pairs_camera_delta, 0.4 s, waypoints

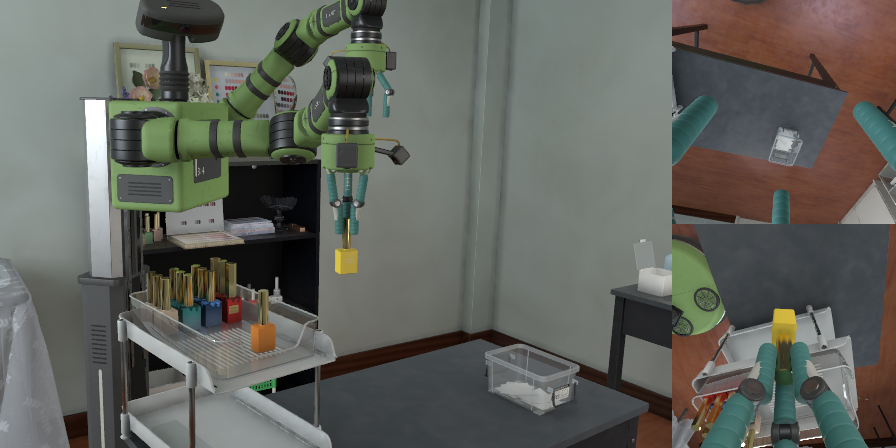R 17 3 1065, -1 98 17, 84 10 -53, 14. L 58 -223 1398, -2 99 17, 21 -16 96, 102. Camera 520, 2 -99 -17

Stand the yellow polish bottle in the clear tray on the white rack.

R: position x=-161 y=+19 z=-68 rotation rx=-0.3 ry=+11.4 rz=+3.0 grip=-5 | L: position x=+0 y=+0 z=+0
